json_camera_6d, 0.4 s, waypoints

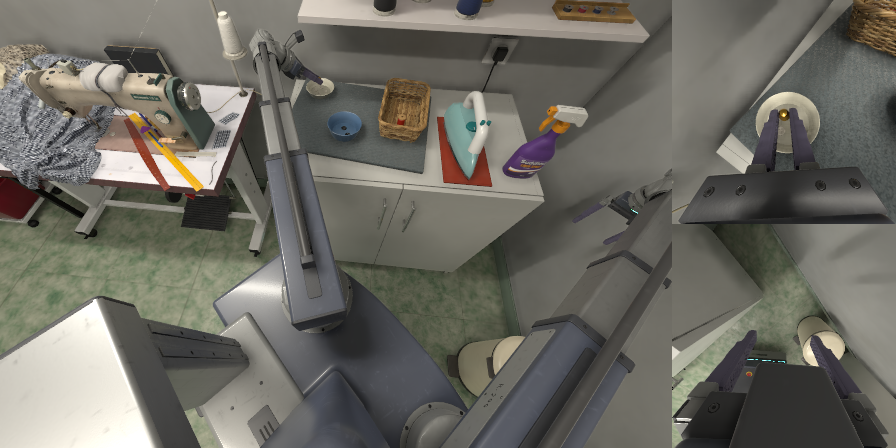R 748 17 760, 0 47 88, 64 68 -36, 80. L -67 -533 965, 64 1 77, 49 77 -41, 15. Camera 671, 0 -47 -89
{"right": {"position": [0.748, 0.017, 0.760], "rotation": [0.767, -0.567, 0.300, 0.641, 0.679, -0.358], "gripper": 0.080}, "left": {"position": [-0.067, -0.533, 0.965], "rotation": [0.598, -0.635, -0.489, 0.486, 0.772, -0.409], "gripper": 0.015}}

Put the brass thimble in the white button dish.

{"right": {"position": [0.748, 0.017, 0.760], "rotation": [0.767, -0.567, 0.300, 0.641, 0.679, -0.357], "gripper": 0.080}, "left": {"position": [-0.066, -0.531, 0.969], "rotation": [0.619, -0.630, -0.468, 0.479, 0.776, -0.410], "gripper": 0.000}}
